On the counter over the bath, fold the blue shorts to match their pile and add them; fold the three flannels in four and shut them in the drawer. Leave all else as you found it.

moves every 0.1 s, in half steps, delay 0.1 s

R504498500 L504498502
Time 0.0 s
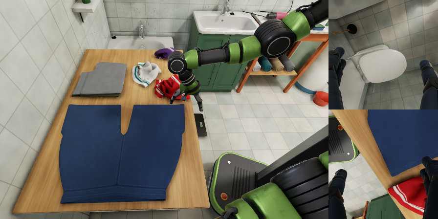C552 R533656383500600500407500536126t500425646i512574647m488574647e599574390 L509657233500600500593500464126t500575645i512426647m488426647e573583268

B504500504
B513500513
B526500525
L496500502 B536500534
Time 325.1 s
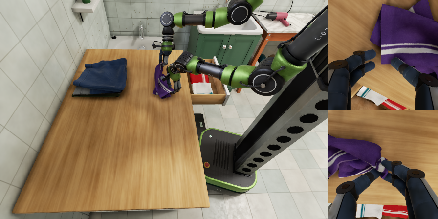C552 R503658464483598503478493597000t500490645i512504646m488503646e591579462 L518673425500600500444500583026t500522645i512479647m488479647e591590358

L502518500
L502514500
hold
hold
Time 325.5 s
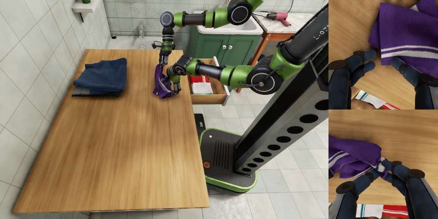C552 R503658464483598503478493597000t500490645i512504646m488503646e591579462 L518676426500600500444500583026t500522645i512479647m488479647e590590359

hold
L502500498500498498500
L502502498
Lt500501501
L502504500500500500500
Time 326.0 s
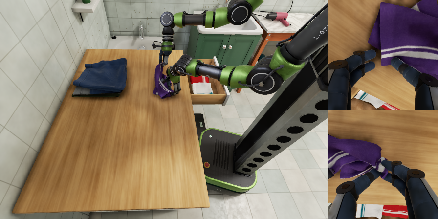C552 R503658464483598503478493597000t500490645i512504646m488503646e591579462 L518676426500600500443500582026t500522645i512479647m488479647e590590359

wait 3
Lt500502501
L504504499
Lt500503500
hold
L502502498
L502502498t500503501
hold
hold
Lt500497501i500505500m500505500
Lt500496501
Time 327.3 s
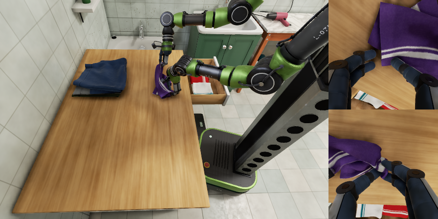C552 R503658464483598503478493597000t500490645i512504646m488503646e591579462 L518676426500600500443500582026t500522645i512479647m488479647e590590359

Lt500496500i500505500m500505500
Lt500495500i500505500m500505500
Lt500494500i500505500m500505500
L505504497i500505500m500505500
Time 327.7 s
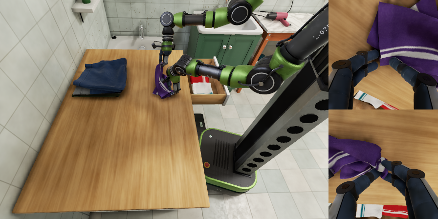C552 R503658464483598503478493597000t500490645i512504646m488503646e591579462 L518676426500600501443500582017t500518646i512485647m488484647e590590359

Lt500495500i500506500m500505500
Lt500494500i500506500m500505500
Li500506500m500505500
Lt500494500i500506500m500506500
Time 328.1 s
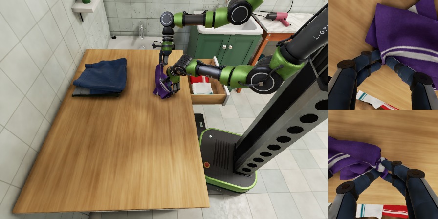C552 R503658464483598503478493597000t500490645i512504646m488503646e591579462 L518676426500600501443500582006t500513646i512491647m488490647e590590359

Lt500499500i500506500m500506500
Li500507499m500506499
Lt500496499i500504498m500502499
Lt500487495i500510495m500508496
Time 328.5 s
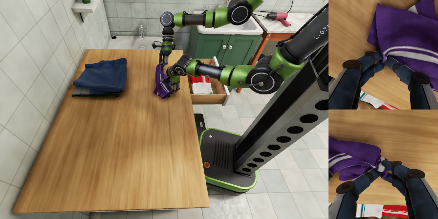C552 R503658464483598503478493597000t500490645i512504646m488503646e591579462 L518676426500600500443500582000t500512646i512495648m488496647e590590359

Lt500479489i500516491m500514492
Lt500475486i500519489m500518490
Lm500516491
L502502498
Lm500512494
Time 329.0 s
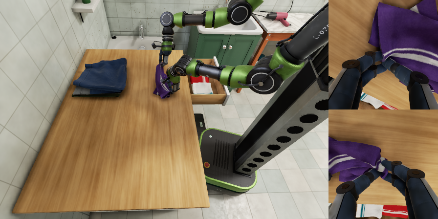C552 R503658464483598503478493597000t500490645i512504646m488503646e591579462 L518677426500600500443500582000t500506644i512496646m488501644e590590359

L502502498
Lt500480489
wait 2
L502496498
L503494496500502500500
L503486494500504500500
L503480494500504500500
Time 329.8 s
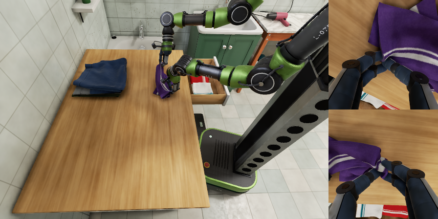C552 R503658464483598503478493597000t500490645i512504646m488503646e591579462 L518676426500600500444500583000t500506644i512496646m488501644e590590359

L503472494500506500500
L505468493500506500500
L503464493500506500500
L503462493500506500500
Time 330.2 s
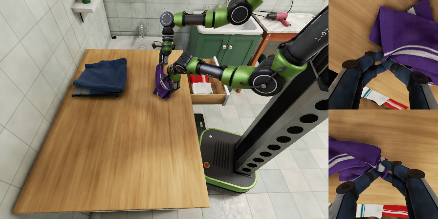C552 R503658464483598503478493597000t500490645i512504646m488503646e591579462 L518672425500600500447500585000t500506644i512496646m488501644e592590358

L503460493500508500500
L505460493500508500500
L505462493500506500500
L503464493500506500500
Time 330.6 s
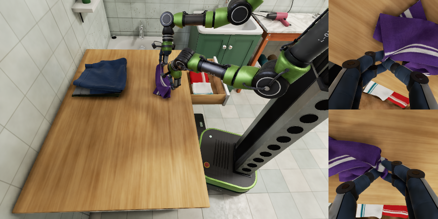C552 R503658464483598503478493597000t500490645i512504646m488503646e591579462 L519665423500600500450500587000t500506644i512496646m488501644e594591356

L503468493500506500500
L503472494
L505478495500504500500
L503482496
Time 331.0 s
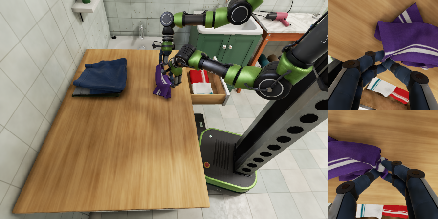C552 R503658464483598503478493597000t500490645i512504646m488503646e591579462 L519660422500600500453500588000t500506644i512496646m488501644e595591354

hold
hold
hold
hold
R502494500496498499500 L502490498500502502500
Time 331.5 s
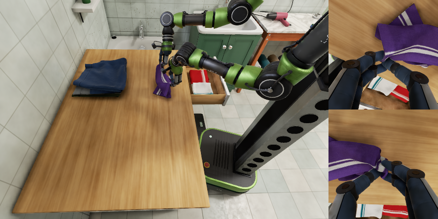C552 R503658464483598503478493597000t500490645i512504646m488503646e591579462 L519658422500600500454500589000t500506644i512496646m488501644e595591354

R504486499494498501500 L503482496
R504478499494498501500 L503474494498502502500
R507472497496500501500 L503470494498502502500
R507466495 L503466493500504502500
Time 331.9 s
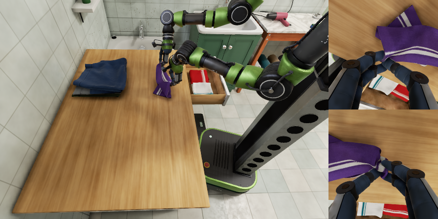C552 R504655464483598500477496597000t500490645i512504646m488503646e591579462 L519656422500600500455500589000t500506644i512496646m488501644e596591354

R507462493500502500500 L504462491
R510458492500502500500 L505460487500504502500
R512456490500504500500 L505456485500504502500
R512452488 L507452483499506504500
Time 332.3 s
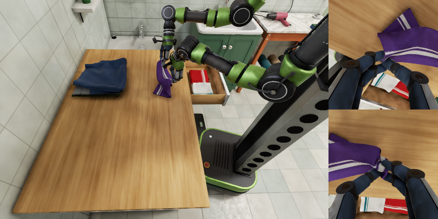C552 R505649463482598500478497598000t500490645i512504646m488503646e594581461 L520649420498600500457500590000t500506644i512496646m488501644e597591352

R514448488500504502500 L508448481499506504500
R517446487500504502500 L508446479499506504500
R519444485498504502500 L508444477499508504500
R522442482498504502500 L511442476499508504500
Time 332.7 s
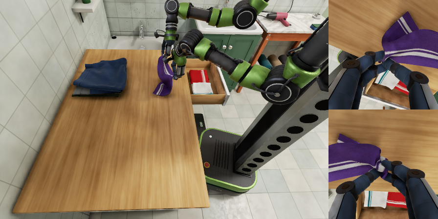C552 R507640461481598500481497598000t500490645i512504646m488503646e598583460 L521641417496600500460499592000t500506644i512496646m488502644e599592351

R522440480498506502500 L511440474499510504500
R525438476500506502500 L514438470499510504500
R529436473500508502500 L515436464499510504500
R535434468498508502500 L518434459499512504500
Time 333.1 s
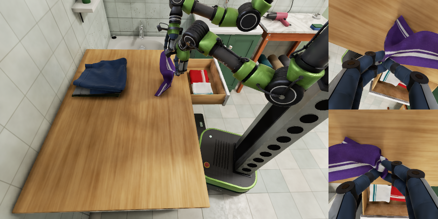C552 R510630458480598500484497599000t500490645i512504646m488504646e602585459 L522630412493600500465498594000t500506644i512496646m488502644e602592349

R539434465497510504500 L519434455497512506500
R542436461497510504500 L523438453497514506500
R544440461497510504500 L523440451497512506500
R544446461498510502500 L525446454499512506500
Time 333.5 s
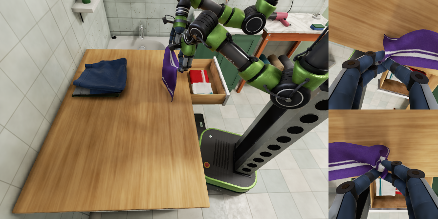C552 R517619452478598500490498599000t500490645i512504646m488504646e608587456 L525619405490600499473498596000t500506644i512497646m488502644e605592346

R543452463498508502500 L525452456499512504500i500518491
R541462465498508500500 L524460460497510504500
R538466469498506500500 L523466464497508504500
R536472470498506500500 L522472468497508504500
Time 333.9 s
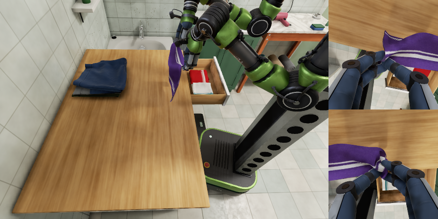C552 R524611445478597500495499600000t500490645i512504646m488504646e614589454 L529612397487599500479498598000t500506644i512497646m488502644e609592344

R535474474498506500500 L522474470
R533478476 L523478474500506502500
R533480478498504500500 L523480476500506502500
R530482479498504502500 L522482478498506502500
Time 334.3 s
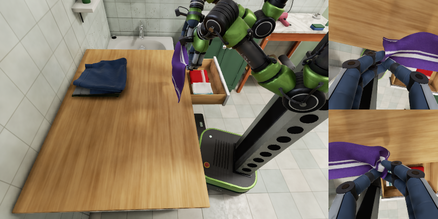C552 R529607441478598499498500600000t500490645i512504646m488504646e619590453 L532607392486599500483498599000t500506644i512497646m488502644e612592343

R528484481 L520484479
R526488482500504500500 L520488481498504502500
R523490484 L517490483
R523494486 L517494485
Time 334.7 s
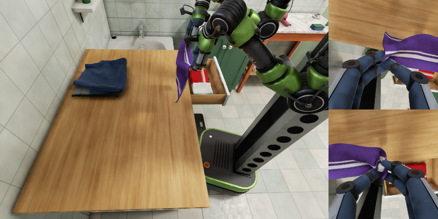C552 R534605438478597499501501600000t500490645i512504646m488504646e622591452 L535605389485599499486499599000t500506644i512497646m488502644e615592341

R519494487498502500500 L515494486500502500500
R516496491 L514498488
R514496492 L512498492
hold
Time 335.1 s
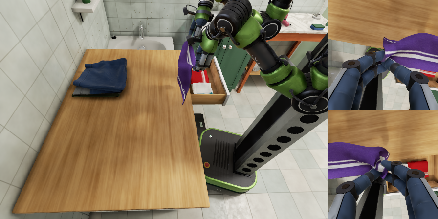C552 R536604436478598499502501600000t500490645i512504646m488504646e625591452 L538604386485599499487499599000t500506644i512497646m488502644e618591341

hold
L502498498
R502500500
L502498498500502502500
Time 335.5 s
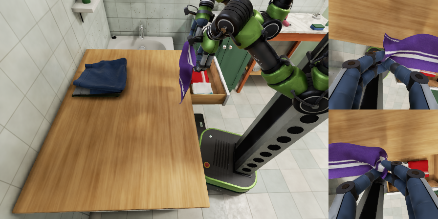C552 R537604435478598499502502600000t500490645i512504646m488504646e625591452 L538604386485599499487499599000t500506644i512497646m488502644e619591340

hold
hold
hold
hold
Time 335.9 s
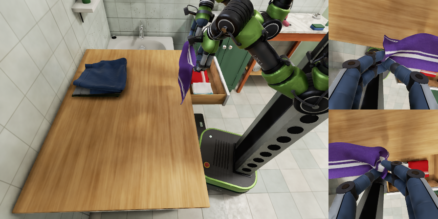C552 R537604435478598499502502600000t500490645i512504646m488504646e625591452 L538604386484599499488499599000t500506644i512497646m488502644e619591340

hold
hold
hold
hold
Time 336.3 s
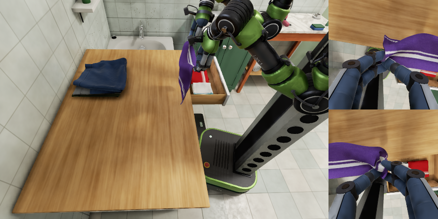C552 R537604435478598499502502600000t500490645i512504646m488504646e625591452 L538604386484599499488499599000t500506644i512497646m488502644e619591340

hold
hold
hold
hold
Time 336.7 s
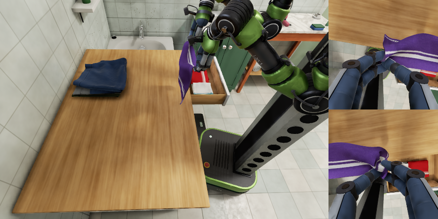C552 R537604435478598499502502600000t500490645i512504646m488504646e625591452 L538604386484599499488499599000t500506644i512497646m488502644e619591340

hold
hold
hold
hold
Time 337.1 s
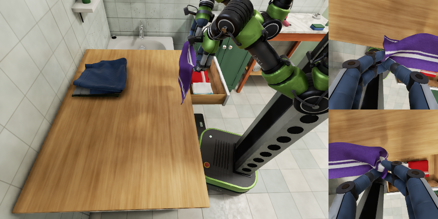C552 R537604435478598499502502600000t500490645i512504646m488504646e625591452 L538604386484599499488499599000t500506644i512497646m488502644e619591340

hold
hold
hold
hold
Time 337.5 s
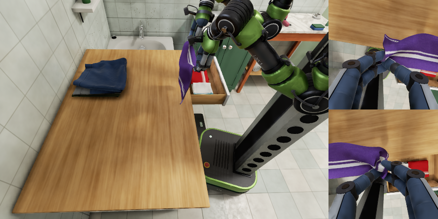C552 R537604435478598499502502600000t500490645i512504646m488504646e625591452 L538604386484599499488499599000t500506644i512497646m488502644e619591340

hold
hold
hold
hold
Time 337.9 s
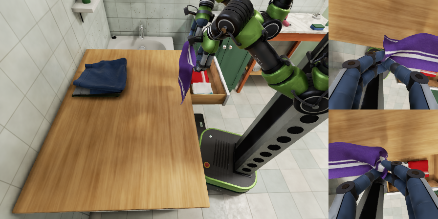C552 R537604435478598499502502600000t500490645i512504646m488504646e625591452 L538604386484599499488499599000t500506644i512497646m488502644e619591340

hold
hold
hold
hold
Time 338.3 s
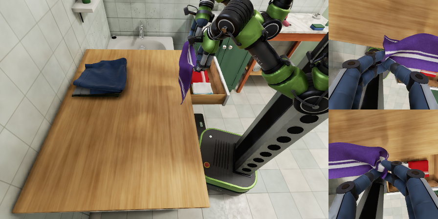C552 R537604435478598499502502600000t500490645i512504646m488504646e625591452 L538604386484599499488499599000t500506644i512497646m488502644e619591340

hold
hold
hold
hold
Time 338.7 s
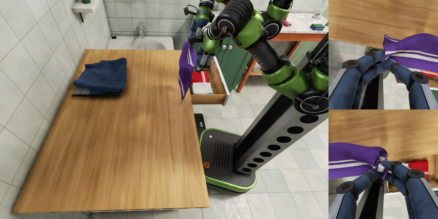C552 R537604435478598499502502600000t500490645i512504646m488504646e625591452 L538604386484599499488499599000t500506644i512497646m488502644e619591340

hold
hold
hold
hold
hold
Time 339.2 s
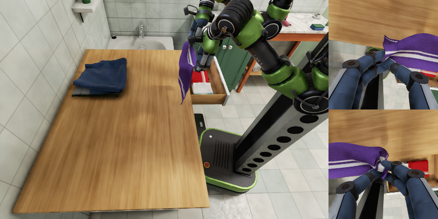C552 R537604435478598499502502600000t500490645i512504646m488504646e625591452 L538604386484599499488499599000t500506644i512497646m488502644e619591340

hold
R503500505 L503500507
R502500511502500502500 L502502513
R503502519 L501504516500498498500
R502504521 L501504518
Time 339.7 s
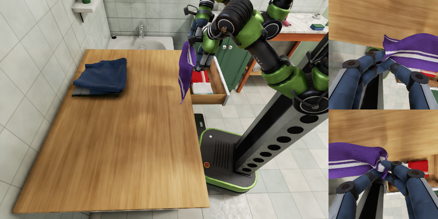C552 R537604436478597499502501600000t500490645i512504646m488504646e626591452 L538604387484599499488499599000t500506644i512497646m488502644e619591340

R502506523500500502500 L500506520
R502508523 L502508521
R500510522502500502500 L502510521
R501512518502500502500 L503512517502500498500
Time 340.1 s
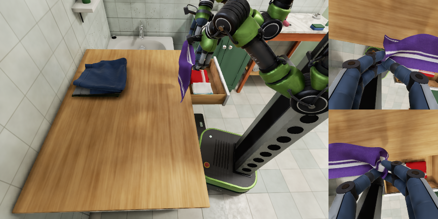C552 R537605440477597499502501600000t500490645i512504646m488504646e627591452 L538606390485599499487499599000t500506644i512497646m488502644e617591340

R501514514 L502514513
R502516511 L500516508
R499518504502498500500 L498520502500500498500
R494522499502496500500 L494522497
